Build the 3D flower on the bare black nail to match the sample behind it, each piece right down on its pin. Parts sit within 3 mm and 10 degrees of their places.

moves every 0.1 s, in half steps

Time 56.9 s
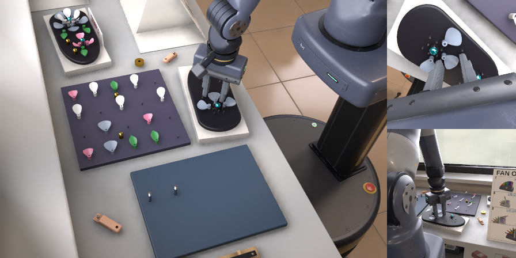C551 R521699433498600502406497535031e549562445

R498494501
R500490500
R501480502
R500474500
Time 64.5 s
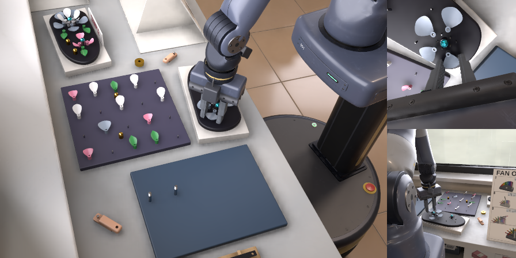C551 R519698415498600495591500459028e551564437

R501504502
R501504502
hold
R500500500500500500510
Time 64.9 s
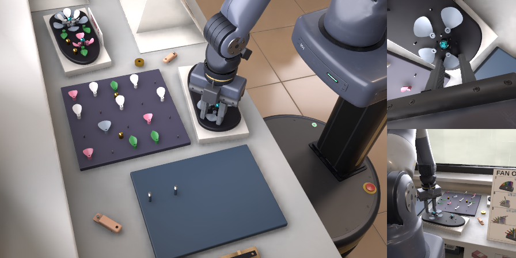C551 R519699415498600495591500459028e551565437

R500500500500500500506
hold
hold
hold
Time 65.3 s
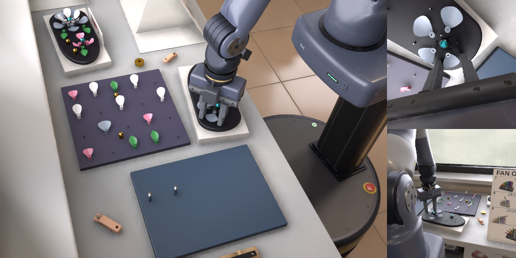C551 R519699415498600495591500459034e551565437

R500494503
R500488503
R501480502
R500474500
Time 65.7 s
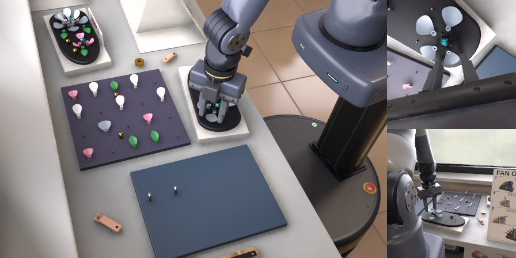C551 R519696415498600495591500459034e552563438

R490478501500496500500
R472484501501490502503
R443494499503478500500
R414498495503468500500
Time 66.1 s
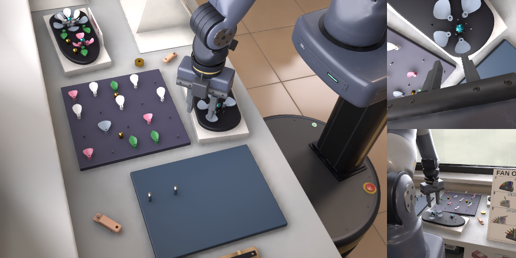C551 R510694414498600496596501471037e551563439

R395500495503460500500
R387500495503456500500
R378500494503454500500
R378500494503454500500
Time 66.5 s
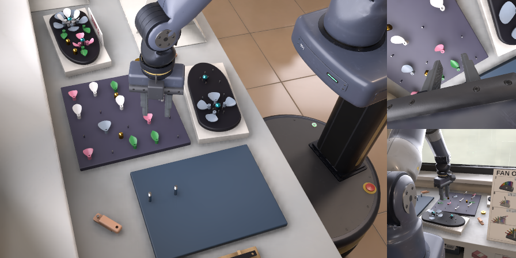C551 R484694413499600498600501503037e540574439

R378500494501454502500
R385500496501456502500
R407500496501464502500
R434502497501476502500
